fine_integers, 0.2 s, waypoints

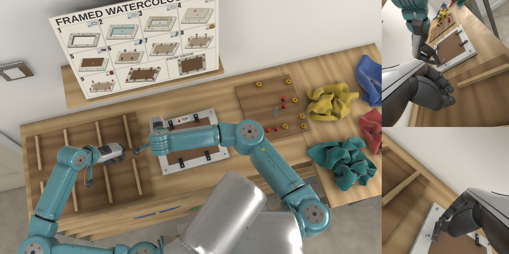R 543 125 877, -1 -1 -100, 99 -12 -1, 0, tips 15 41 124, 17 52 124, 7 45 63. L 473 292 909, 0 0 -100, -36 93 0, 5, tips 15 -37 125, 24 -57 125, 6 -57 126. Base. Camera 65 119 2159, 35 -9 -93, -25 -97 0
54276,12538,87665,-23534,-20782,184,0,1456,4095,12357,1670,5182,12448,671,4497,6273,47275,29196,90850,-5754,30860,17,550,1509,-3679,12471,2369,-5712,12521,590,-5746,12553,0,0,0

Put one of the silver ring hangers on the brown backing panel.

54464,13116,87366,-23609,-20727,68,0,1622,4918,12070,1785,4497,12209,669,4494,6254,47288,29154,90845,-5753,30860,6,539,1519,-3681,12475,2368,-5734,12479,592,-5738,12555,2,-4,0
